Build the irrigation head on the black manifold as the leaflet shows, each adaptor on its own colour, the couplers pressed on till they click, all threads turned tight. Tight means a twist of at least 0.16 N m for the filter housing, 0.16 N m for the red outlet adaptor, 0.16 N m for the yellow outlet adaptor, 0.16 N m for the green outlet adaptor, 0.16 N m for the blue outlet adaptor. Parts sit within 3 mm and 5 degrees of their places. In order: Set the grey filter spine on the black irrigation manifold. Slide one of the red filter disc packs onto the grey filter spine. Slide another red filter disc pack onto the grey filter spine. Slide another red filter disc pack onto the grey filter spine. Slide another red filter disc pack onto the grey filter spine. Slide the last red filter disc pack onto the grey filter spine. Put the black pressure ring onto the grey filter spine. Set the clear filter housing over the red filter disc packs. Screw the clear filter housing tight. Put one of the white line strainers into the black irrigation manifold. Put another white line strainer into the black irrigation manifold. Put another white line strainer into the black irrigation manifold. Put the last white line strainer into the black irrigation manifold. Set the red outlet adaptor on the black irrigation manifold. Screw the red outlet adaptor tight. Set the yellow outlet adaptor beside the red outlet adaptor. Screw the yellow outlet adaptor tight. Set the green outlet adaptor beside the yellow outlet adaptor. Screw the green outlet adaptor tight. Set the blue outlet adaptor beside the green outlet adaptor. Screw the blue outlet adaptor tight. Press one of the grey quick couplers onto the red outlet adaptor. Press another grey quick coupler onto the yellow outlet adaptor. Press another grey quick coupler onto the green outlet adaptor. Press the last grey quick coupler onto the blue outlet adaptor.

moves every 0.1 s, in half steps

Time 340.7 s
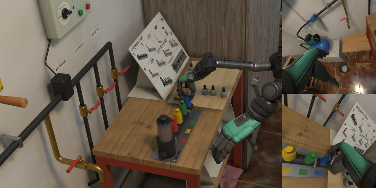C532 R522779674499600500427500568020t510530623i524565625m506565625r490540559l479540553e621750674 L544720512500600500599500515096t515512623i521394624m504394625r487393622l472396602e630690459

R500496500501516498500
R502496501499514497500t513527490i497488496l500501498
R502496501498514499500t514527490m499487494r499501499
R502496501500516500500
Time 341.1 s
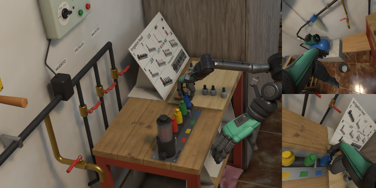C532 R522779674500600499434500575019t509530623i524564625m506565625r490541557l478541551e619750672 L543721512500600500599500515096t515512623i521394624m504394625r487393622l472396602e630690459

R502498501500496500500
Rt515527489r500502499l500501500
hold
R500498500
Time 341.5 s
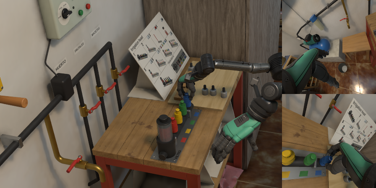C532 R522779674500600500432500573019t510530623i524565625m506565625r490543556l478542551e620750673 L544720512500600500599500515096t515512623i521394624m504394625r487393622l472396602e630690459

Rt515527490i497487496
Rt509515496i498493498m500493497
R500496500t501502500i500499500m500499500
Rt500499500i500501500m500501500
Rt501499500i500502500m500501500
R503490499t501499500i500502500m500502500
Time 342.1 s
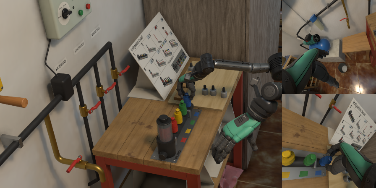C532 R522779674500600499432500574024t509528624i524566625m506566625r490543556l478542551e620750673 L544720512500600500599500515096t515512623i521394624m504394625r487393622l472396602e630690459

R503476499t501498500i500502500m500502500
R503462510t503493500i500506500m500506500r500499502l500499501
R506452532t504493500i499507500m500506500r500498506l501498505
R511454561500498500500i499504500m500504500r500499504l500499503
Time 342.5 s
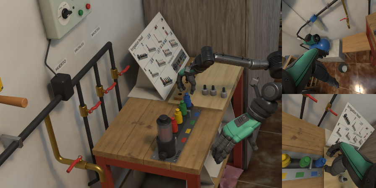C532 R522772677500600500433500574035t512522624i524572625m506572625r490542558l478541553e619749674 L544721512500600500599500515096t515512623i521394624m504394625r487393622l472396602e630690459

R516468593r500497504l501498505
R519484615502496501500t501500501i500499500r500498504l500500503
R520494624t501500501
R522500626500498500500l500500502
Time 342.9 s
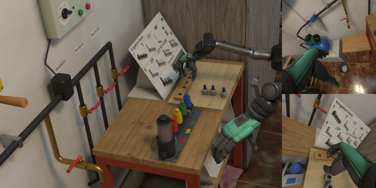C532 R526768698500600500431500572038t514520624i524573625m506573625r490539564l478540557e624745683 L544720512500600500599500515096t515512623i521394624m504394625r487393622l472396602e630690459

R522500626500498500500r500501502
R522500624502496501500e523472542
R520500624l501500501
R520500624502498501500
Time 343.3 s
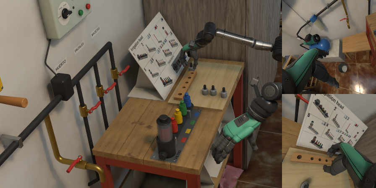C532 R531768727500600500429500570038t515520625i524573625m506573625r490540566l479540559e628740691 L544720512500600500599500515096t515512623i521394624m504394625r487393622l472396602e630690459

R520500626500498500500l500499501
R520502624502498501500
R521510622502498501500
R518524606502498501500
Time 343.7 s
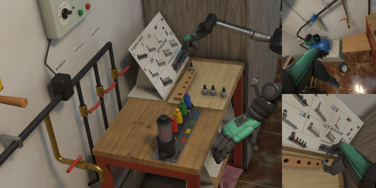C532 R535769752501600499428501569037t515521625i524573625m506573625r490540566l478539560e627733697 L544720512500600500599500515096t515512623i521394624m504394625r487393622l472396602e630690459

R513540579502498501500
R507550547
R502544520
R499530502
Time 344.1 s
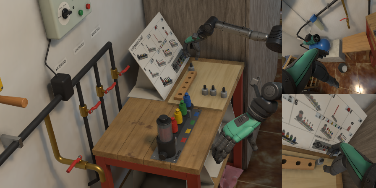C532 R536778761500600500427500568037t515521625i524573625m506573625r490540566l478539560e624731698 L544720512500600500599500515096t515512623i521394624m504394625r487393622l472396602e630690459

R499514497
hold
R500500500
hold
R498508499
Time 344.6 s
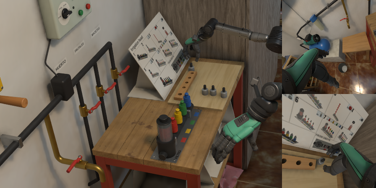C532 R536779761500600500427500568037t515521625i524573625m506573625r490540566l478539560e624731697 L544720512500600500599500515096t515512623i521394624m504394625r487393622l472396602e630690459

R494524500
R494544500
R496556501
R496552499
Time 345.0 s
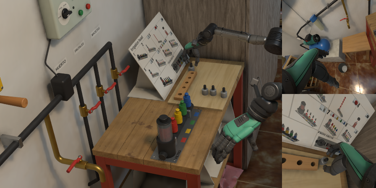C532 R535787761500600500427500568037t515521625i524573625m506573625r490540566l478539560e621732695 L544720512500600500599500515096t515512623i521394624m504394625r487393622l472396602e630690459

R500538500
R500522500
hold
hold
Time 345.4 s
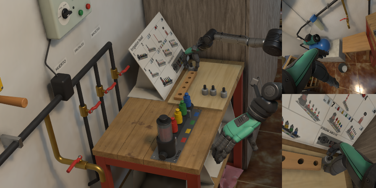C532 R535793761500600500427500568037t515521625i524573625m506573625r490540566l478539560e619733694 L544720512500600500599500515096t515512623i521394624m504394625r487393622l472396602e630690459

hold
R500500500t500506500i500496500m500495500
R500502500t500512500i500490500m500490500
Rt500513500i500489500m500488500
Rt501502499i500497500m500498500
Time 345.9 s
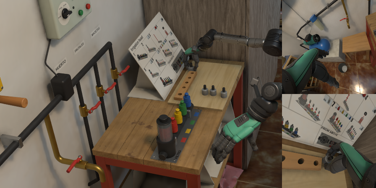C532 R535793761500600500427500568022t514528625i524566626m506565626r490540566l478539560e619733694 L544720512500600500599500515096t515512623i521394624m504394625r487393622l472396602e630690459

Rt502510497i499497499m500497498r500500499l501501499
Rt503523491i498491496m500492495r500500497l501500497
Rt504533486i498485494m500486493
R500498500i498484494r500500497l501500497
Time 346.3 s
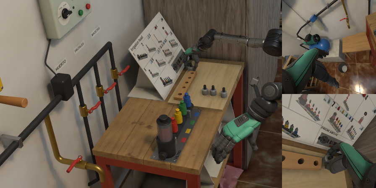C532 R535793761500600500427500568019t516531624i524567625m506564624r490540564l479539558e619733694 L544720512500600500599500515096t515512623i521394624m504394625r487393622l472396602e630690459

R500484500t503530488i498483495r500500497l501501497
R501468498m499486495
R500448494r500500497l500500498
R498432482500498500500m499486494r500500497l500500498
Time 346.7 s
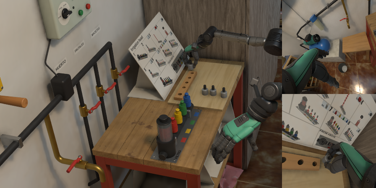C532 R535788760500600500427500568018t516532624i525566625m506564625r490540560l479540555e621733695 L544720512500600500599500515096t515512623i521394624m504394625r487393622l472396602e630690459

R491424454500490500500
R483430422500482500500i497483494r500501498l500501498
R476452398498476499500
R472470386498476499500
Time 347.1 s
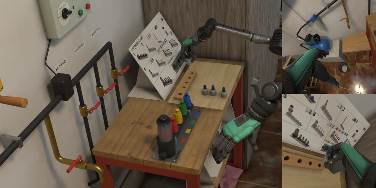C532 R532774747500600501420499560018t516532624i524566625m506564625r491541558l479540552e627735696 L544720512500600500599500515096t515512623i521394624m504394625r487393622l472396602e630690459

R469484381498476499500t502529487r499501499l500501499
R470488379498476499500
R470488379498474499500
R472488380500474500500r500501499
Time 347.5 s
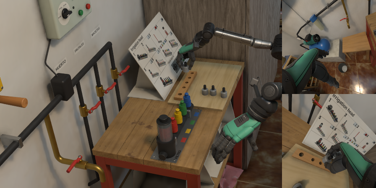C532 R526771722500600500411500546018t515532624i524566625m506564625r490541557l478541551e627739692 L544720512500600500599500515096t515512623i521394624m504394625r487393622l472396602e630690459

R472488380500476500500
R470488379498476499500
R469486381498476499500
R471486382500476500500
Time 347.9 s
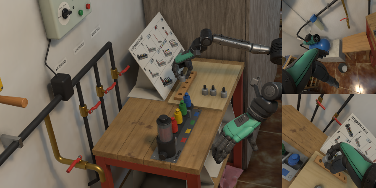C532 R520769701500600501405500532018t515532624i524566625m506564625r490542556l478541551e624741688 L544720512500600500599500515096t515512623i521394624m504394625r487393622l472396602e630690459

R471486382500476500500
R471486382498476499500
R471486382498476499500
R471488382499476502500
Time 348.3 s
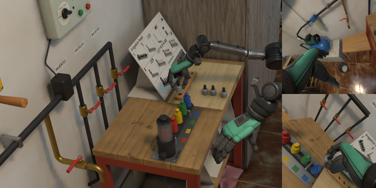C532 R513766673501600500401501513018t515532624i524566625m506564625r490542556l478541551e616743682 L544720512500600500599500515096t515512623i521394624m504394625r487393622l472396602e630690459

R471488382499476502500
R473486383500476500500
R473488385500476500500
R474492387500478500500
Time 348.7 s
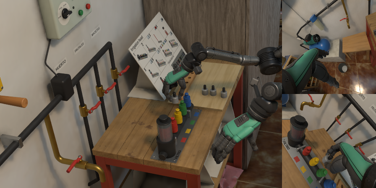C532 R507764649500600501400500496018t515532624i524566625m506564625r490542556l478541551e607743673 L544720512500600500599500515096t515512623i521394624m504394625r487393622l472396602e630690459

R477498403500482500500
R480504423499484502500
R487514451497490501500
R495520477
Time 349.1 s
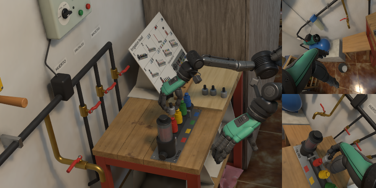C532 R503764633500600501401500485018t515532624i524566625m506564625r490542556l478541551e601742666 L544721512500600500599500515096t515512623i521394624m504394625r487393622l472396602e630690459

R500516494
hold
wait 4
R499498502
hold
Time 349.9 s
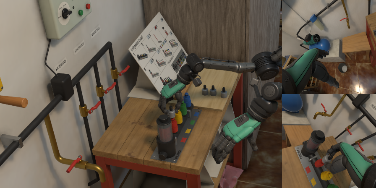C532 R503767632500600500401500485018t515532624i524566625m506564625r490542556l478541551e601743665 L544720512500600500599500515096t515512623i521394624m504394625r487393622l472396602e630690459

hold
hold
R504506501497498503500
R508512503492498506500
R506516502
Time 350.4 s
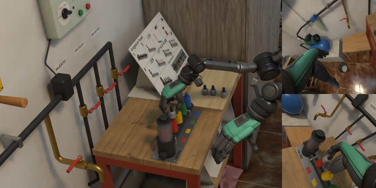C532 R504768632498600496401497484018t515532624i524566625m506564625r490542556l478541551e603744666 L544720512500600500599500515096t515512623i521394624m504394625r487393622l472396602e630690459

R502516501
R500518500
R500522500
R500520500
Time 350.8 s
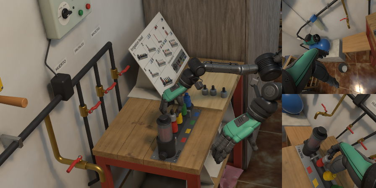C532 R504773632498600496401497484018t515532624i524566625m506564625r490542556l478541551e605745666 L544720512500600500599500515096t515512623i521394624m504394625r487393622l472396602e630690459

R500518500
R500516500
R500518500
R500522500
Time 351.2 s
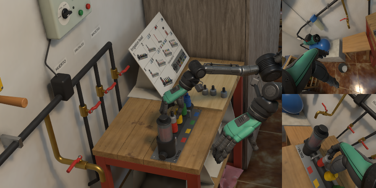C532 R504774632497600496401496484018t515531623i524566625m506564624r490542556l478541551e606746665 L544720512500600500599500515096t515512623i521394624m504394625r487393622l472396602e630690459

R500526500
R500528500
R499524502
R501516503t504531487i498485495r500501500
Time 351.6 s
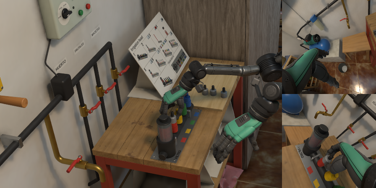C532 R504775632496600496401496484018t514531623i524565625m506563624r490542556l478541551e606746665 L544720512500600500599500515096t515512623i521394624m504394625r487393622l472396602e630690459

R501504503
R500496500
R500490500
R500488500
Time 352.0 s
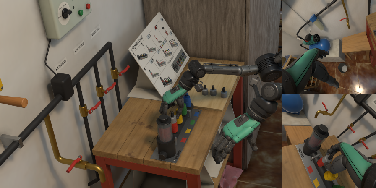C532 R504774632498600496401498484018t515531623i525566625m506564624r490543556l478541551e605746665 L543721512500600500599500515096t515512623i521394624m504394625r487393622l472396602e630690459

hold
R500490500
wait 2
R500494500t502516495i498492498m500493497
R500496500t499500500i500499500m500499500
Rt500499500i500501500m500501500
R502494501t500499500i500502500m500502500
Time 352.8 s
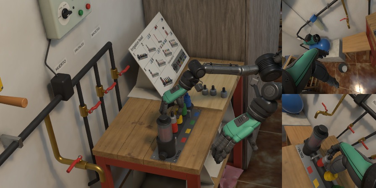C532 R504774632498600496401497484022t515529624i525567625m506565625r490543556l478541551e605746665 L544720512500600500599500515096t515512623i521394624m504394625r487393622l472396602e630690459

R502484501t500499499i500502499m500502499
R504470501i500503500m500503500
R509452512t500492500i500507500m500507500r500499502l500499501
R518444527501498498500i499505501m500506501r500498506l500498505
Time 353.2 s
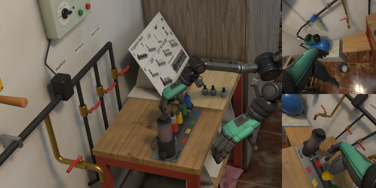C532 R504768633497600496401497484029t515526623i525571625m506569625r490543557l478541551e605745667 L544720512500600500599500515096t515512623i521394624m504394625r487393622l472396602e630690459

R535456559501492498500t500494501i499502500r500499505
R550476587503486499500i499499500r500499503l500499503
R559500605503484499500r500500502l501500502
R560512608503484499500r500500502
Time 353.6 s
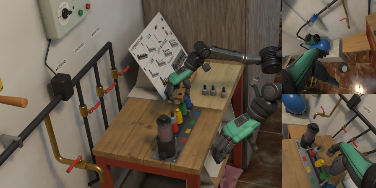C532 R513762648498600497403497477038t515520624i524573625m506573625r490541562l478539556e612743678 L544720512500600500599500515096t515512623i521394624m504394625r487393622l472396602e630690459

R560520608501484498500r500500502l501500502
R561522606501484498500r500500502l500500502
R561522606503484499500r500500502
R561520606503484499500l500500502
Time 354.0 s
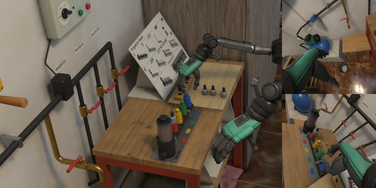C532 R526766670499600498406498465037t515520624i524573625m506573625r490541564l479539558e628741690 L544720512500600500599500515096t515512623i521394624m504394625r487393622l472396602e630690459

R558520607503484499500r500499501
R558520607503484499500r500499501
R559524605503484497500
R556528600503484497500
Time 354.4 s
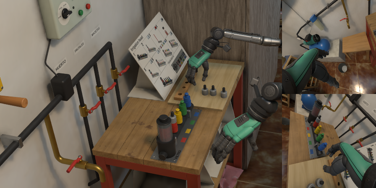C532 R538770692499600499411499454037t515520624i524573625m506573625r490540566l479539560e639736697 L544720512500600500599500515096t515512623i521394624m504394625r487393622l472396602e630690459

R546534582503486499500
R532538560503490499500
R518538534
R506532513501498498500
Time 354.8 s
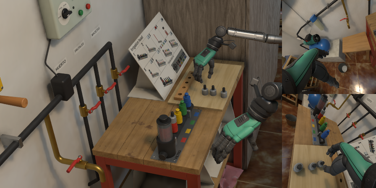C532 R545777705500600500415500448037t515520624i524573625m506573625r490540566l479539560e643736698 L544720512500600500599500515096t515512623i521394624m504394625r487393622l472396602e630690459

R501520503
hold
hold
hold
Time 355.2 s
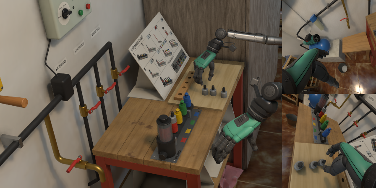C532 R546780706500600500415500447037t515520624i524573625m506573625r490540566l479539560e643736697 L544720512500600500599500515096t515512623i521394624m504394625r487393622l472396602e630690459

R499518502
R499536504
R499552504
R497554501
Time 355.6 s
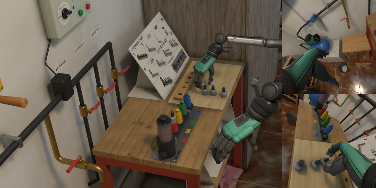C532 R545788706500600500415500447037t515520624i524573625m506573625r490540566l479539560e642738696 L544720512500600500599500515096t515512623i521394624m504394625r487393622l472396602e630690459

R500544500
R500526500
R500512500
hold
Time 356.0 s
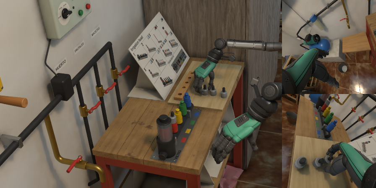C532 R545793706500600500415500447037t515520624i524573625m506573625r490540566l479539560e642739694 L544720512500600500599500515096t515512623i521394624m504394625r487393622l472396602e630690459

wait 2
R500500500t500506500i500495500m500494500
R500502500t500511500i500489500m500489500
Rt500512500i500488500m500488500
Rt501504499i500498499m500498499
